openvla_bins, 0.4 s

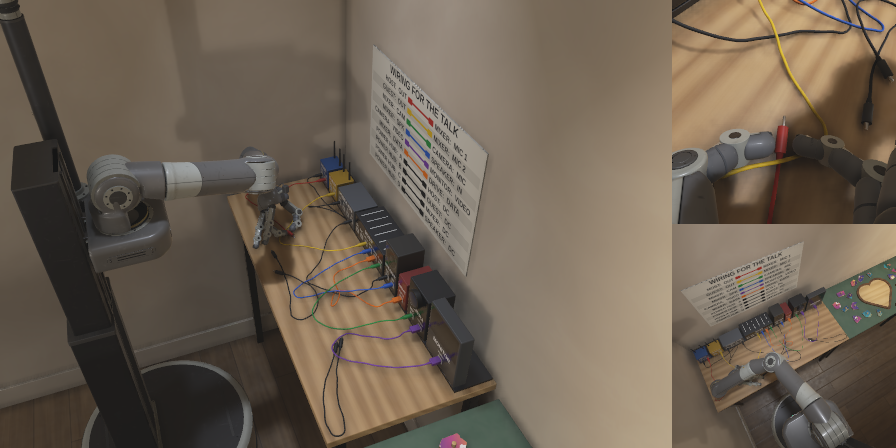R -161 31 2110, 45 89 1, -70 36 -62, 16, tips 0 -21 158, 30 122 159, 0 19 160, -30 125 157. Base. Camera 1382, -1 -77 -64

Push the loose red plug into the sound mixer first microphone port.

124 125 132 128 128 128 27 128 128 128 128 128 128 128 128 128 128 128 128 128 128 128
